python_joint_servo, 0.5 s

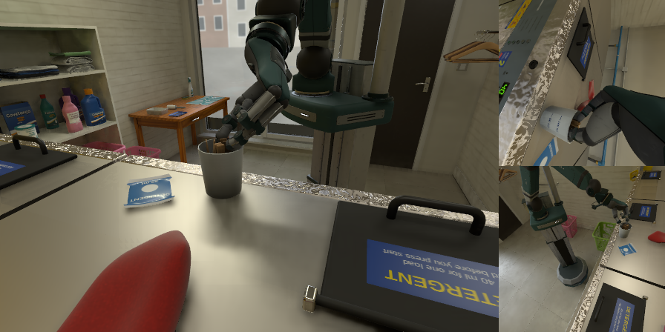R joints -47 25 102 -1 -63, 523 464 1370, 72 -1 -69, -4 100 -5, 9, tips 16 29 125, 15 63 126, 7 44 70. Torso joints 937. Camera 637 801 1489, -35 -84 -42, -92 40 -2
arm.servo_j([-0.821, 0.430, 1.781, -0.016, -1.091])
arm.gripper.move(0.009)
arm.move_thumb(0.016, 0.029, 0.125)
arm.move_index(0.015, 0.063, 0.126)
arm.move_middle(0.007, 0.044, 0.070)
torso.move(0.937)

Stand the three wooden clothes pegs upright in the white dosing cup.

arm.servo_j([-0.826, 0.380, 1.764, 0.050, -1.094])
arm.move_thumb(0.016, 0.030, 0.124)
arm.move_middle(0.006, 0.044, 0.073)
